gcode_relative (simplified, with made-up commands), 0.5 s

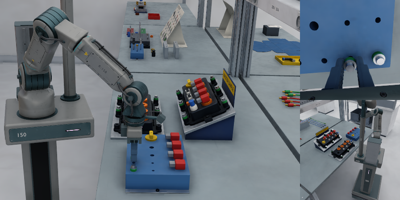R 516 298 87, 0 0 -100, 97 -25 0, 20. Base. Camera 1747 -28 780, -89 27 -36, 28 96 3

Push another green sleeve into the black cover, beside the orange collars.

G91 G1 X-69.8 Y42.5 Z33.3 A0.0 B0.0 C0.0 S9.4
